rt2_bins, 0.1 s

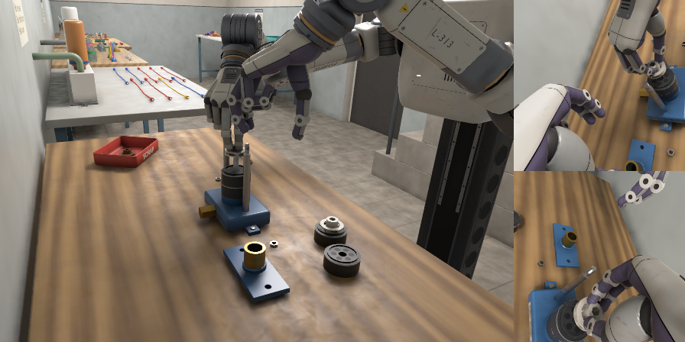R 673 -52 912, 1 2 -100, 69 72 2, 11, tips 16 34 124, 24 60 125, 6 60 125, -10 43 56, -22 42 51. L 709 110 988, 0 0 -100, -54 84 0, 64, tips 15 -7 124, 24 -86 126, 6 -86 125, -10 -40 66, -21 -39 59. Base. Camera 1021 542 1136, -51 -77 -38, -84 55 3

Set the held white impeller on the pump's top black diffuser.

0 128 128 121 127 129 128 254 128 128 128 128 128 128 128 128 128 128 128 128 128 128 128 128 128 128 128 128 128 84 128 128 128 128 128 128 128 128 128 128 128 128 128 128 128 128 128 128
